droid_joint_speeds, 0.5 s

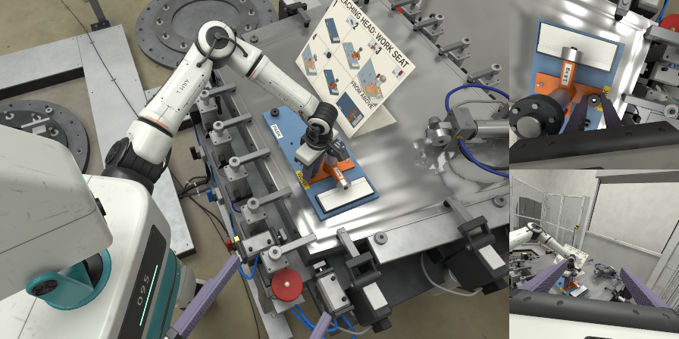R joints 63 32 -19 142 -108 69 24, 359 3 481, 45 89 -7, 89 -44 13, 128. L joints -48 117 23 96 -73 61 -18, 436 451 53, 1 0 -100, -59 -81 -1, 31. Torso joints 400. Base. Camera 357 -86 939, -9 51 -86, 99 13 -3

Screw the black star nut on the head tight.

[0.00, 0.00, 0.00, 0.00, 0.00, 0.00, 0.00, 0.00, -0.02, -0.03, 0.04, 0.00, -0.02, 0.03, -0.81, 1.00, 0.000, 0.000, 0.000, 0.000]
